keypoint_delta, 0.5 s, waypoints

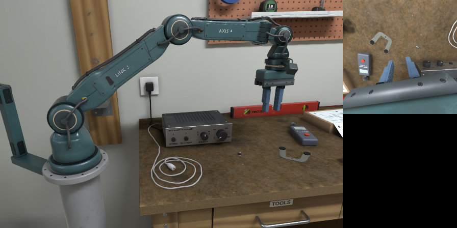R 314 248 732, -2 100 -4, -95 -3 -31, 33. Camera 1271, -1 34 94, 100 3 0

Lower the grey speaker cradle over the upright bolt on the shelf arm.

R545585489501499463501502529
